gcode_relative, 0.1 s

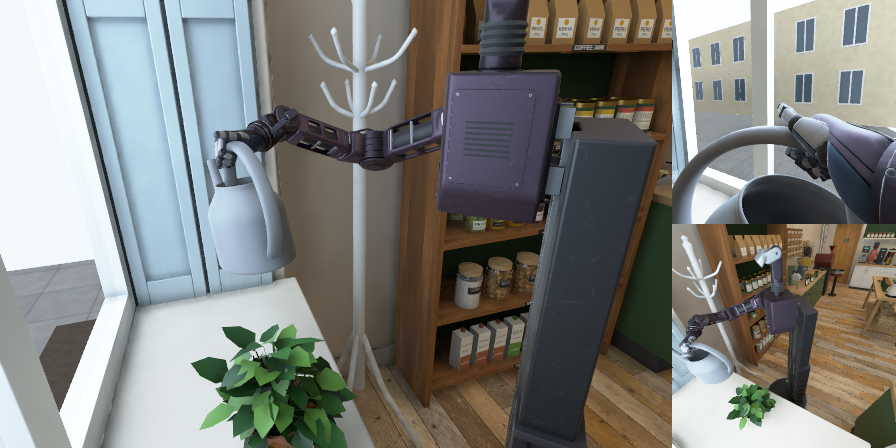R 485 153 480, -35 71 -60, 62 66 42, 0, tips 55 80 66, 17 33 58, 3 33 54, -8 31 50, -17 32 51. Camera -22 705 657, 43 -82 -37, -89 -45 -2

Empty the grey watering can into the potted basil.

G91 G1 X-20.6 Y4.1 Z10.4 A1.4 B2.2 C1.1 S0.0
M100 (index) -0.4 -0.6 -1.3
M100 (middle) 1.2 0.8 0.1
M100 (ring) -0.6 0.9 -0.5
